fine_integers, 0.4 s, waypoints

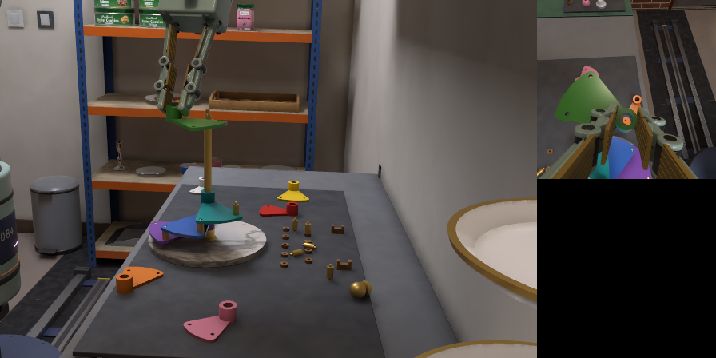R 641 -311 1118, -11 -50 -86, -97 23 0, 27. Base. Camera 853 -1413 1293, -3 96 -28, 100 4 3
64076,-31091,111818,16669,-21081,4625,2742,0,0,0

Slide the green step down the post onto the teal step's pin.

68611,-20326,113725,19231,-19350,5172,0,-3,-9,0
